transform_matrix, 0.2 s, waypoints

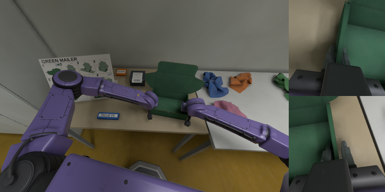R 536 -169 41, 55 -8 -83, 2 -99 11, 23. L 531 69 28, 53 1 -85, 2 -100 0, 14. Base. Head 13 52. Camera 121 19 618, 61 14 -78, 23 -97 0
right matrix: 0.837 0.019 0.547 0.536 0.075 -0.994 -0.081 -0.169 0.542 0.109 -0.833 0.041; gripper: 0.023
left matrix: 0.846 0.024 0.533 0.531 0.023 -1.000 0.009 0.069 0.533 0.004 -0.846 0.028; gripper: 0.014
base: 0.000 0.000 0.000
head: 0.232 0.901

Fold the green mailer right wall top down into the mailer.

right matrix: 0.839 0.008 0.543 0.539 0.088 -0.989 -0.122 -0.176 0.536 0.151 -0.831 0.020; gripper: 0.022
left matrix: 0.839 0.020 0.545 0.532 0.015 -1.000 0.013 0.071 0.545 -0.003 -0.839 0.021; gripper: 0.010
